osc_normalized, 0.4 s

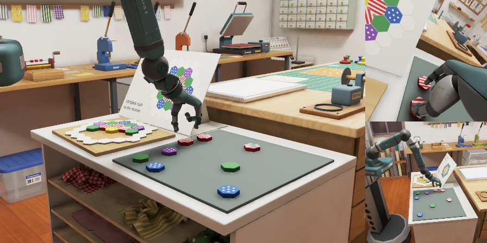R 612 171 60, 1 19 -98, 100 2 2, 33, tips 16 13 125, 15 80 125, 7 43 74. Base. Camera 137 -961 399, 36 90 -25, 92 -38 -1

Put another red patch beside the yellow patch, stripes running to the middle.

[0.320, -0.006, -0.118, 0.039, 0.018, -0.085, 0.31, 0.000, 0.000, 0.000, 0.000, 0.000, 0.000, 0.000, 0.000, 0.000, 0.000, 0.000, 0.000]
